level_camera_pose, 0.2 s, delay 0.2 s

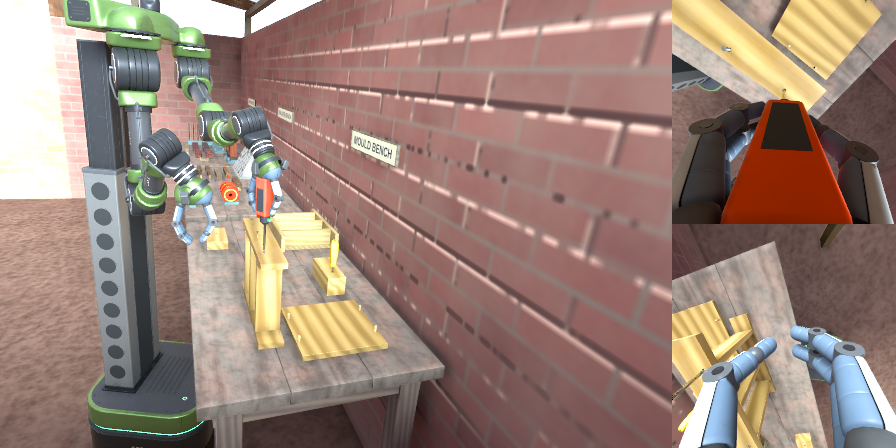R -327 404 1022, 6 99 -11, -99 4 -15, 16, tips 0 -17 146, 12 16 147, -12 16 147. L -167 344 1122, 1 100 2, 77 1 -64, 35, tips 0 27 145, 12 -26 146, -12 -25 146. Base. Camera 745, 3 31 95, 100 -8 0
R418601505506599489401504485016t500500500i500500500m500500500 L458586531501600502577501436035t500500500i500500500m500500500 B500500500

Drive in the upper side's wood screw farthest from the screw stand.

R419601505506599489401504485016i500499500 L458590531500600502576501435021t500466485i500528490m500527490
